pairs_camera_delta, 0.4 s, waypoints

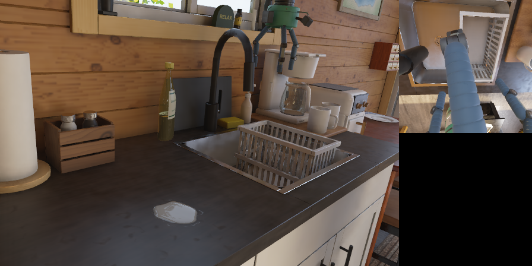R 253 -213 1080, -8 95 30, 2 -30 95, 128. Camera 524, 8 -95 -30

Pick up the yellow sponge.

position x=-24 y=+30 z=+73 rotation rx=+0.2 ry=-2.4 rz=-0.4 grip=-36
